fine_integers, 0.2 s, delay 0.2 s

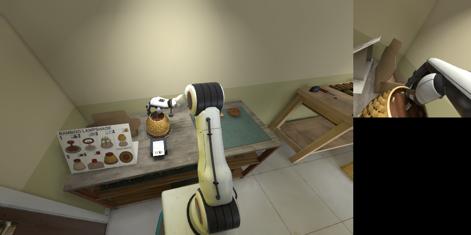R 724 209 187, 20 47 -86, 45 73 51, 1, tips 22 53 177, 34 74 179, 9 75 178, -15 61 79, -32 59 73. Base. Camera 22 140 823, 69 -14 -71, -19 -98 0
72388,20877,18740,7815,28576,8142,64,2204,5285,17653,3383,7430,17873,859,7528,17830,-1479,6079,7920,-3155,5947,7258,0,0,0

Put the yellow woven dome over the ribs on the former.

72031,19071,22226,7798,28559,8146,1036,2179,4818,17664,3326,8057,17872,861,8165,17835,-1478,5981,8117,-3131,5849,7437,-3,4,2
